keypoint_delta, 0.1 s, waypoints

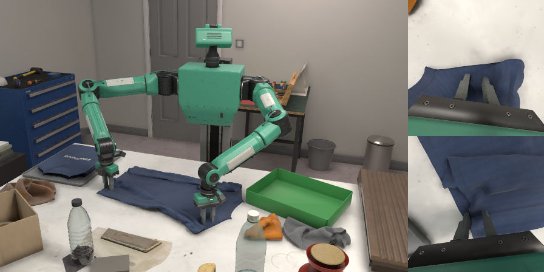R -438 870 1607, 1 100 1, 82 0 -57, 26. L 30 868 1336, -1 100 0, -92 -1 -38, 27. Base. Camera 1687, 1 35 94, 100 -2 0

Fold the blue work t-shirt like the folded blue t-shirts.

R501500499504501497497501502 L498501500506500501498500498 B500500500
